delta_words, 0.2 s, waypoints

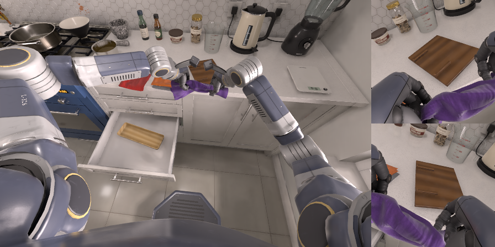R 112 455 466, -30 95 4, 13 0 99, 6, tips 18 32 106, 18 62 108, 6 44 67, -10 42 60, -21 40 54. L 9 448 481, 30 95 -4, -14 0 -99, 0, tips 17 -40 106, 19 -55 107, 7 -45 63, -10 -43 56, -22 -42 51. Base. Head 6 57. Camera 973, 0 84 54, 100 0 0

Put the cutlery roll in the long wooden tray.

R left 1 tipaway 0 close 6t500503499i500497499m500500500r500500500l500500500 L left 1 tipaway 0t500494497i501505497m500500500r500500500l501500501 B500503500
